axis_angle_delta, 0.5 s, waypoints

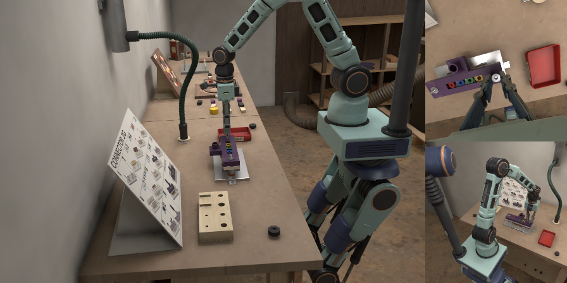R 444 -123 974, 0 0 -100, 0 -100 0, 21. Base. Camera 515 1208 1503, -1 -92 -40, -100 3 -5

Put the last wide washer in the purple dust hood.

position: 0.0 0.1 -0.4; rotation: -0.46 -0.02 0.89 0.5; gripper: 1.8
base: 0.0 0.0 0.0
